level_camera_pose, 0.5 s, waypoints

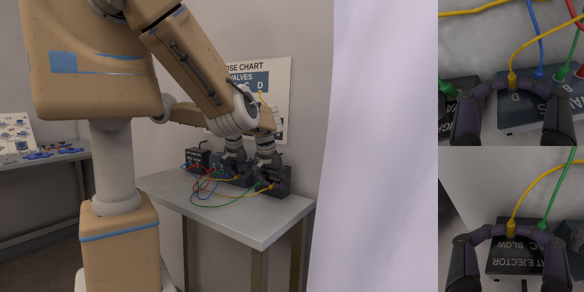R 179 317 819, 22 94 25, -75 0 66, 12, tips 0 -15 129, 0 14 130. L 71 316 917, 13 94 33, -73 -14 67, 13, tips 0 17 130, 0 -13 130. Base. Camera 1257, 0 21 98, 100 0 0
R545579455522594525425500566012t500500500i500500500 L518579479513594533427486567013t500500500i500500500 B500500500

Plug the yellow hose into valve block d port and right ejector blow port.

R546569448526594520428506569030t500490501i500512500 L512568475520591537425490565031t500510500i500487500
